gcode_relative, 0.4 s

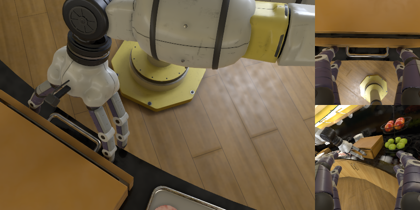R 609 -96 265, 55 80 -24, 73 -60 -33, 202, tips 29 -117 235, 29 116 235, -29 116 235, -29 -116 235. L 702 343 72, 35 10 -93, 27 -96 0, 202, tips 29 116 235, 29 -117 234, -29 -117 235, -29 117 235. Camera 774 632 808, -33 -25 -91, -74 67 8

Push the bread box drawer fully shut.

T2 G91 G1 X5.5 Y1.9 Z-0.3
